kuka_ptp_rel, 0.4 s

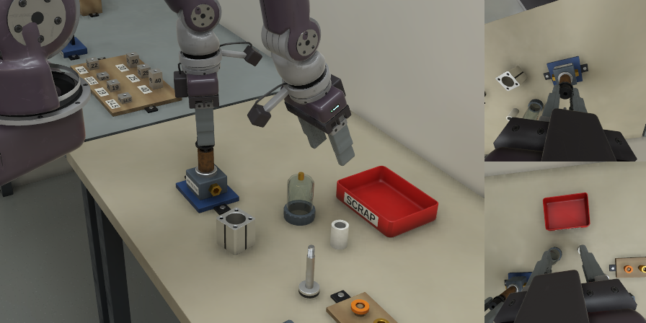R joints 14 43 28 94 0 -9 0, 508 -305 1010, 39 -10 -92, -25 -97 0, 56. L joints -34 57 26 63 0 32 169, 462 -81 974, 2 -2 -100, 70 71 0, 23. Torso joints 912. Base. Camera -362 -850 1587, 66 55 -51, 64 -77 0

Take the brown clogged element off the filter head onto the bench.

R: PTP_REL {A1 -3.83, A2 -1.40, A3 1.93, A4 2.48, A5 0.51, A6 -3.17, A7 -0.46}
L: PTP_REL {A1 -0.03, A2 -3.81, A3 -0.06, A4 2.30, A5 -0.04, A6 1.60, A7 0.06}
L: GRIP(0.3)
